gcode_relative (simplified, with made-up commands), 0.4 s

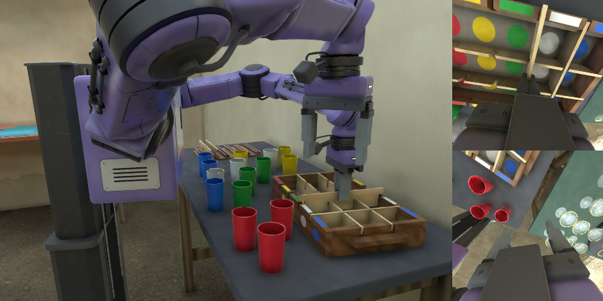R 398 -263 249, 0 0 -100, 74 -67 0, 75. L 528 -23 72, 1 0 -100, 9 -100 0, 4. Base. Camera 183 -761 384, 7 97 -24, 100 -8 -3

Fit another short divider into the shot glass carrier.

T2 G91 G1 X-0.1 Y0.0 Z-0.4 A0.0 B0.0 C0.0 S0.0
